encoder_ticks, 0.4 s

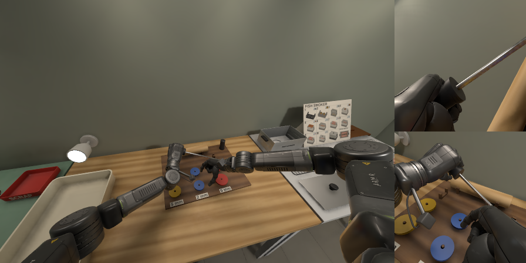R joints 80 60 -111 108 54 -19 69, 450 -168 77, -9 49 -86, 98 18 0, 49, tips 15 3 124, 15 90 125, 7 44 74, -10 41 66, -22 39 59. L joints 54 7 -85 65 126 50 -90, 647 -56 121, 88 3 -48, -44 45 -78, 12, tips 10 -3 124, 20 -28 79, 5 -33 71, -9 -30 67, -19 -29 65. Torso joints 360. Base. Head -15 36. Camera 80 -25 647, 78 -21 -59, -26 -97 0
2954,2726,786,3275,2662,1836,2837,49,15,3,124,15,90,125,7,44,74,-10,41,66,-22,39,59,2658,2132,1084,2792,3486,2614,1019,12,10,-3,124,20,-28,79,5,-33,71,-9,-30,67,-19,-29,65,360,0,0,2048,1878,2458

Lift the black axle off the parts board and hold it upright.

2953,2725,786,3273,2661,1837,2837,49,15,3,124,15,90,125,7,44,74,-10,41,66,-21,39,59,2661,2178,1027,2857,3427,2626,1297,13,6,-4,123,20,-28,78,5,-34,68,-10,-31,65,-17,-30,63,360,0,0,2048,1878,2458
